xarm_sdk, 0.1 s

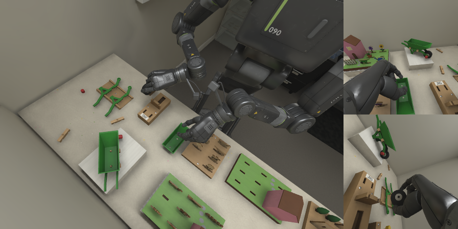R 295 -362 904, 8 -63 -77, 86 -35 38, 30, tips 14 15 124, 15 75 125, 6 45 63, -10 42 56, -22 42 51. L 389 -150 917, 1 -56 -83, -100 -1 0, 13, tips 15 -27 124, 16 -67 126, 6 -43 75, -10 -40 66, -21 -39 60. Base. Camera 649 -136 1457, -47 -13 -87, -48 87 13
right.set_servo_cartesian([295.2, -362.2, 903.6, 153.7, 30.8, 53.7])
right.set_gripper_position(262)
right.move_thumb(14.4, 14.9, 124.4)
right.move_index(15.0, 74.5, 125.4)
right.move_middle(6.1, 44.5, 62.7)
right.move_ring(-10.1, 42.2, 56.1)
right.move_little(-21.9, 41.6, 51.4)
left.set_servo_cartesian([389.0, -150.3, 916.7, 180.0, -34.0, -89.3])
left.set_gripper_position(119)
left.move_thumb(15.2, -26.7, 124.2)
left.move_index(15.7, -67.0, 125.7)
left.move_middle(6.1, -43.4, 74.7)
left.move_ring(-10.0, -40.1, 65.7)
left.move_little(-21.5, -38.9, 60.1)
base.move(0.0, 0.0, 0.0)

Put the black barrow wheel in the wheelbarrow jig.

right.set_servo_cartesian([269.8, -326.3, 888.3, 152.9, 39.9, 56.2])
right.set_gripper_position(127)
right.move_thumb(14.9, 27.1, 123.1)
right.move_index(16.0, 63.4, 124.1)
right.move_middle(6.1, 44.5, 62.6)
right.move_ring(-10.6, 41.7, 56.6)
right.move_little(-21.2, 40.8, 52.0)
left.set_servo_cartesian([389.0, -150.2, 916.7, 179.9, -34.0, -89.2])
left.move_thumb(15.3, -26.4, 124.3)
left.move_index(15.6, -67.1, 125.7)
left.move_middle(6.1, -43.4, 75.0)
left.move_ring(-10.0, -40.2, 65.5)
base.move(0.0, -0.1, 0.0)
